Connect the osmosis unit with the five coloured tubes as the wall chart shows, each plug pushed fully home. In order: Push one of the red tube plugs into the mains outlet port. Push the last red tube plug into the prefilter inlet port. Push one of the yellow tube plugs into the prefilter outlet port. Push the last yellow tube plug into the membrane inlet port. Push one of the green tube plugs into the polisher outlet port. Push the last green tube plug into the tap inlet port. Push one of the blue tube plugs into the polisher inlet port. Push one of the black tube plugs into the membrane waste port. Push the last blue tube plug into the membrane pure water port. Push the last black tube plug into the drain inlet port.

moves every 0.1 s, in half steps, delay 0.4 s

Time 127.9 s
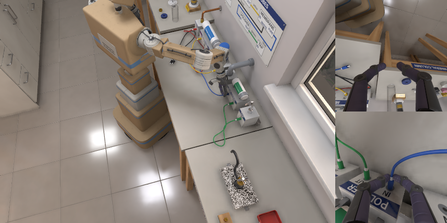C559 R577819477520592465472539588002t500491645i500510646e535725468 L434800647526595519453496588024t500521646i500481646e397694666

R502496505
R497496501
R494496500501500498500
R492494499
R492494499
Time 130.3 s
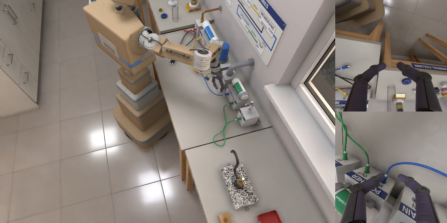C559 R566808484520593469441537572030t500476646i500523647e533718466 L434800648526595519453495588024t500521646i500481646e397693666

R459490568494434526500
R460492564495436524500t500494502i500509503
R460494564496434522500
R459494563496434522500e509482555
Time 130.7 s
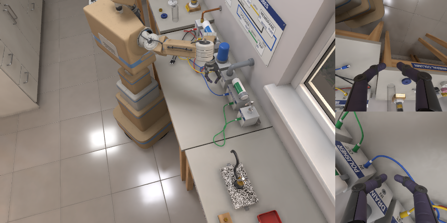C559 R558805499517594471409526532009t500486644i500511643e537712476 L435800648526595519453495588024t500521646i500481646e397693666

R453496561498434523500e505482560
R452498559498434523500
R448500557498434521500
R446502552499434519500
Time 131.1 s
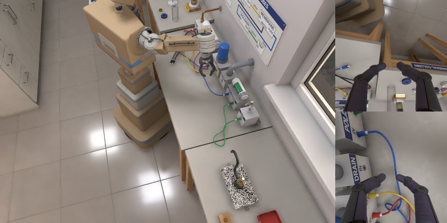C559 R551805511514596475401512489023t500480646i500519646e539710485 L435800648526595519453495588024t500521646i500481646e398693666

R442504551501432520500
R443504549501434520500
R442506546500434517500
R439508547502432518500e492498559
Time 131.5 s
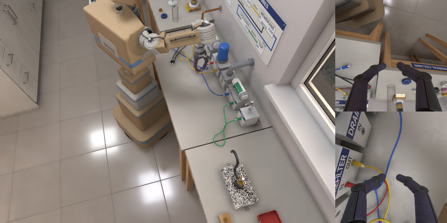C559 R540805526510597479422494438023t500480646i500519646e540707500 L434800648526595519453495588024t500521646i500481646e398693666

R439508547502432518500
R442506546502432516500
R442506544504432517500
R440508544504432517500
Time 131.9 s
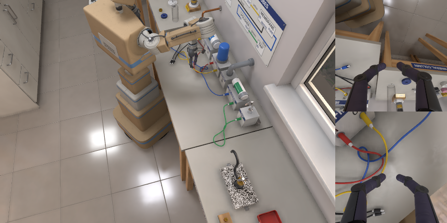C559 R528807537507598482464486408023t500480646i500519646e540707512 L434800648526595519453495588024t500521646i500481646e398693666

R440508545505432515500
R442510546506432513500
R442512546506432513500e476508557
R444516547506430513500
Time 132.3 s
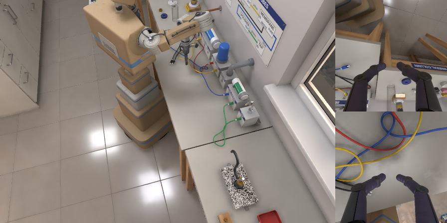C559 R515809547503599486516486402024t500480646i500519646e537708524 L434800648526595519453496588024t500521646i500481646e398693666

R446520546506430511500
R451524543509438510500
R460526536507448509500
R471522525504464506500
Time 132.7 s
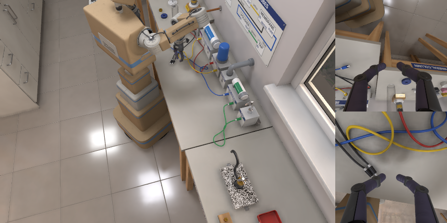C559 R503812558499599489563492423024t500480646i500519646e532710537 L434800648526595519453496588024t500521646i500481646e398693666

R484516515503482503500
R491508507
R497502501
hold
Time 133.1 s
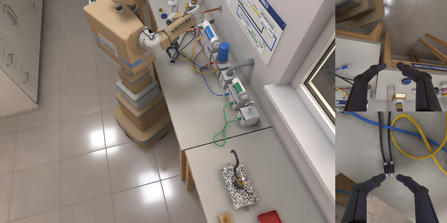C559 R494817567496600492590500456024t500480646i500519646e527715546 L434800648526595519453496588024t500521646i500481646e398693666

hold
hold
hold
hold
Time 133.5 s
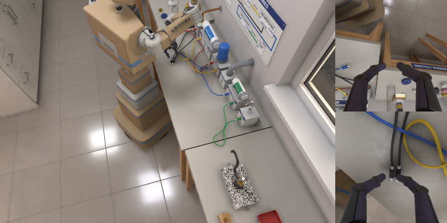C559 R492820569496600493592501461024t500480646i500519646e527717547 L434800648526595519453496588024t500521646i500481646e397693666

R500498496
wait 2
R501498498
hold
R499500497
R492508499
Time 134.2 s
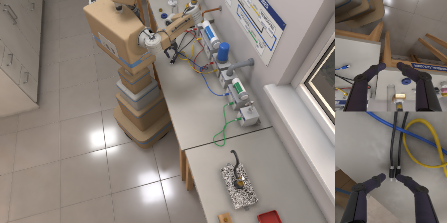C559 R492820569496600493592501461024t500480646i500519646e527717546 L434800648526595518453496588024t500521646i500481646e397693666

R486518503503502499500
R488522504
R496520500
R501514496
R504508495
